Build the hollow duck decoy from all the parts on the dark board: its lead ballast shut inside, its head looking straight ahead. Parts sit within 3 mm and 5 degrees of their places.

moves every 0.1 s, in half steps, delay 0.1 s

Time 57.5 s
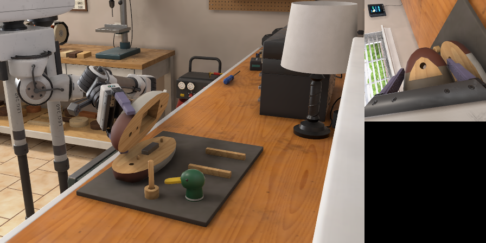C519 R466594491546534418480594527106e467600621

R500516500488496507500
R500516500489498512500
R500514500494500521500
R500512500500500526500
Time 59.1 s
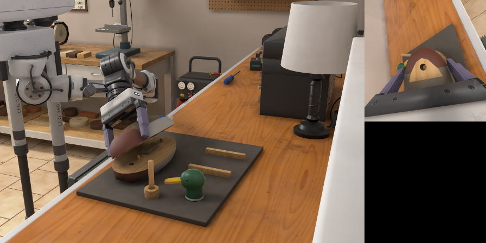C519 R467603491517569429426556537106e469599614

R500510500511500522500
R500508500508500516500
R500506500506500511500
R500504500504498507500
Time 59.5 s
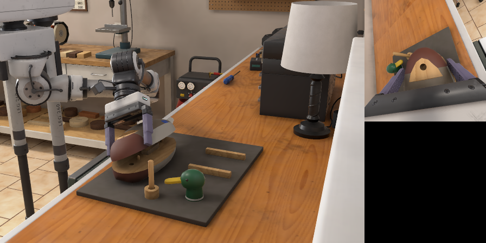C519 R467605490506576435419542541106e470598611

R500502500501498504500
R500500500
R500500500500500500500
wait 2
R500502500504500505500
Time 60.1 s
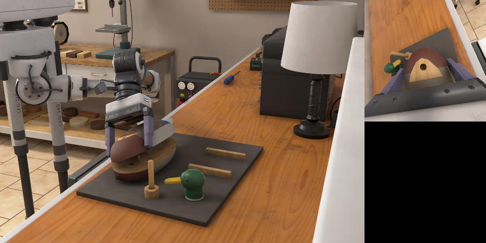C519 R467605490504577436417539541106e470598610

R500504500506498508500
R503508500510498512500
R502510499513498515500
R502512499512498518500
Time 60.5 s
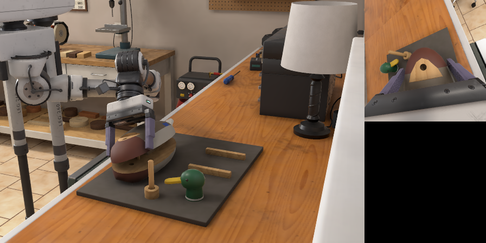C519 R467606490500580440415532542106e470597608

R502512499512500518500
R500510500510500518500
R500510500510500518500
R500512500508500516500
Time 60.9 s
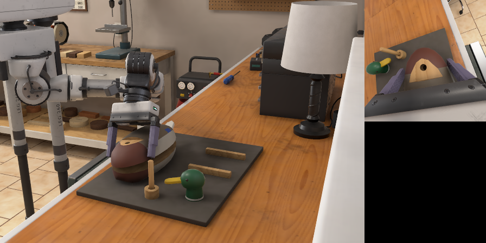C519 R468609490489584447411516543105e471596604

R500512500508500516500
R500508500506500513500
R500506500504500507500
hold
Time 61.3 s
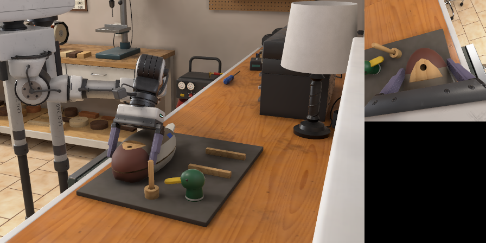C519 R468611490479585452410502544105e471597601

hold
R500500500500498500500
hold
hold
R500502500500500500510
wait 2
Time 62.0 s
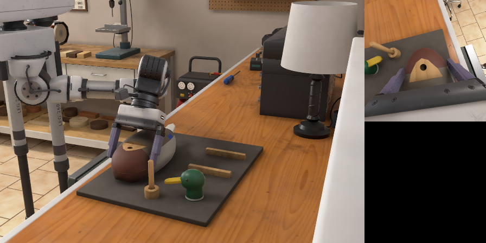C519 R468612490477585453410500544105e472597600

hold
hold
hold
R500478500
R500458497
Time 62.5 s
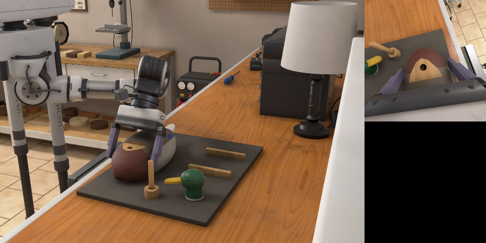C519 R468612490478585453410501544110e471598600

R502450490497492503500
R504454483494484502500
R512464477491474502500
R516476472488468502500
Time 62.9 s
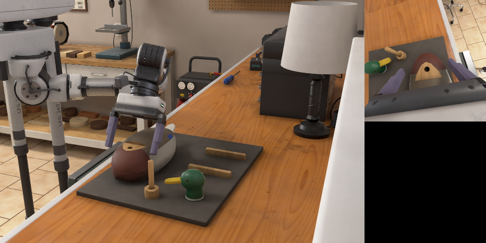C519 R468603488479584450408500539110e472592599

R516484469487466503500
R516486469487466503500
R516486469487466503500
R519486469486466501500
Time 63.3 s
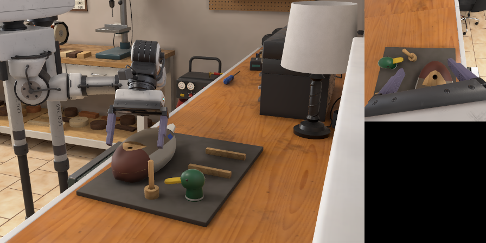C519 R471599483490580440402501518110e472591599

R519484469487466500500
R517482470487466497500
R517482470487466497500
R517482470487466497500e501496486
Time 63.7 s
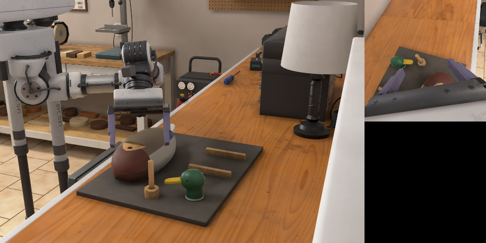C519 R476595475508573432401501490110e472588598

R518482472487468497500e501494479
R517486476487472497500e500488487
R512490483490478498500e500488490
R507490489496484498500e500490487
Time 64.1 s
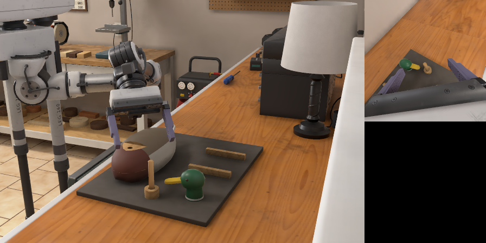C519 R479592469525566429406501467110e472586595

R503496495499492498500e500494490
hold
hold
hold
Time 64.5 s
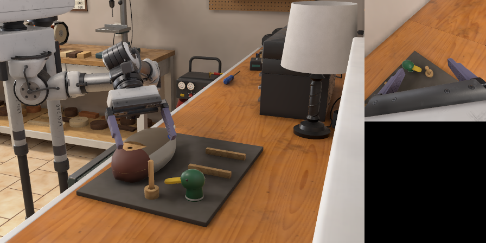C519 R480590468531564430408501460110e472585593

R500500500
hold
hold
R503514495500500500460
R504528489500500500460
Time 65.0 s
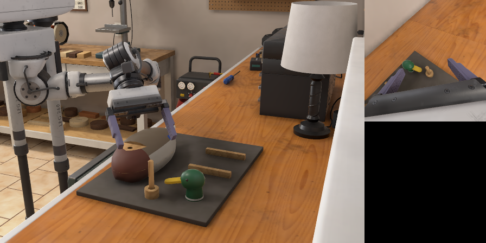C519 R480591468531564430408501461110e472585593

R506538485500500500460
R507538486
R504532489500500500460
R504522492500500500460
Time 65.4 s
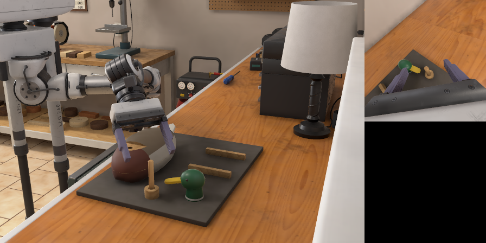C519 R482598465531564430408501460084e472589592

R502516493500500500464
R502514496
R500510497
R502504499
